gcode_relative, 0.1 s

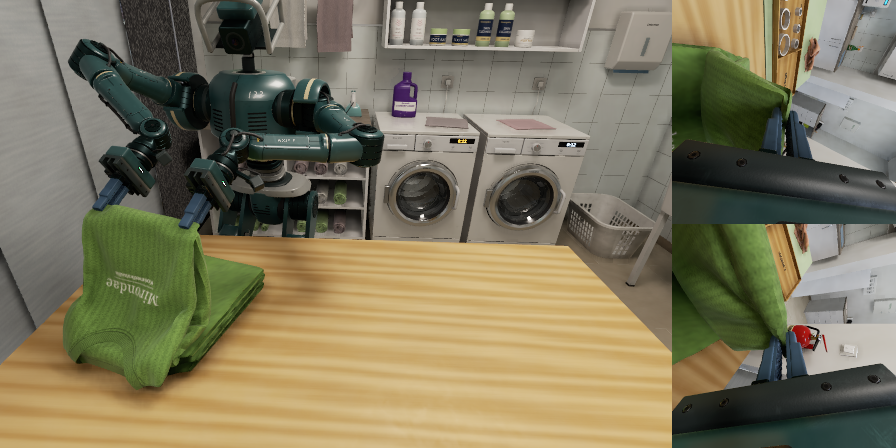R 618 -54 279, 87 -5 -50, 49 -3 87, 7. L 631 150 276, 86 -6 -50, 50 -4 87, 8. Base. Camera 1187 578 621, -86 -22 -46, -25 97 2

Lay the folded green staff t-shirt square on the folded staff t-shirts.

T1 G91 G1 X-4.4 Y0.1 Z-3.5 A0.0 B0.0 C0.0 S5.4
T2 G91 G1 X-4.2 Y0.5 Z-3.6 A-0.1 B-0.2 C0.0 S5.2
